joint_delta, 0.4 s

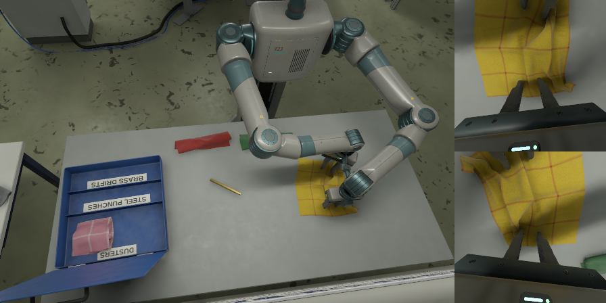R joints 81 -6 -97 88 81 -83 124, 493 178 897, 0 1 -100, -49 -87 -1, 35. L joints 82 28 -94 87 83 -82 -120, 662 142 900, 0 0 -100, 0 100 0, 40. Torso joints 756. Base. Camera 939 -376 2045, -45 8 -89, 12 99 4

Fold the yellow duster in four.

R497496499492499501496500 L496499499497497504499500 B500500500
